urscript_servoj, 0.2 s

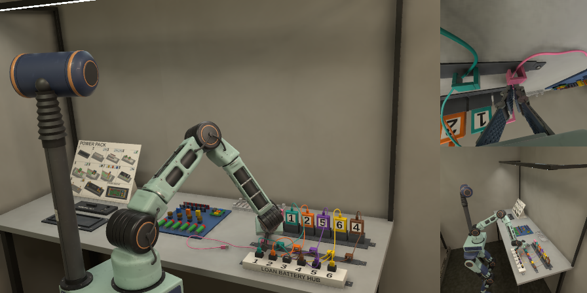R joints -4 54 -28 107 -66 -62 -144, 653 -11 875, 65 50 -58, -61 80 1, 5. Torso joints 361. Base. Camera -632 -895 1644, 73 63 -26, 64 -77 -6
servoj([-0.0620, 0.9348, -0.4841, 1.8702, -1.1577, -1.0764, -2.5081])
rq_move(246)
set_torso([0.361])
set_base([0.000, 0.000, 0.0000])

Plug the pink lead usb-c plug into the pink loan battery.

servoj([-0.1025, 0.9188, -0.4652, 1.8999, -1.1412, -1.0620, -2.5312])
rq_move(255)
set_base([0.000, 0.000, -0.0001])
